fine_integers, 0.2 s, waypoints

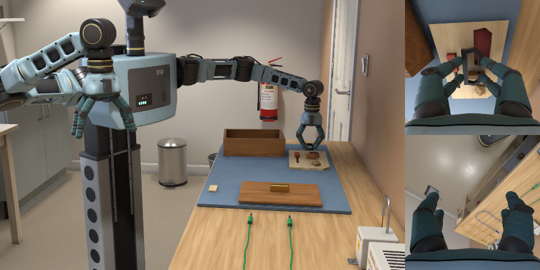R 364 -404 1134, 0 0 -100, 36 93 0, 112, tips 19 -66 131, 19 66 131, -19 66 131, -19 -66 131. L 438 555 890, 0 -2 -100, 90 44 -1, 29, tips 18 21 130, 19 -24 131, -19 -23 131, -19 22 131. Base. Camera 1220 -1093 1393, -61 75 -25, 78 63 -1
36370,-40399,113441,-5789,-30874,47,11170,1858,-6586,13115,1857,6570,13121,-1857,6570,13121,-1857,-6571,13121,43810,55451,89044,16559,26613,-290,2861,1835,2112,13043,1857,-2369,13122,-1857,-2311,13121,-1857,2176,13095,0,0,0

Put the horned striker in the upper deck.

36382,-40404,113432,-5788,-30865,27,11170,1858,-6583,13117,1857,6567,13123,-1857,6567,13123,-1857,-6567,13123,44644,58619,88751,16175,26852,-1,1371,1835,902,12641,1857,-287,12423,-1857,-119,12357,-1857,156,12347,3,1,1
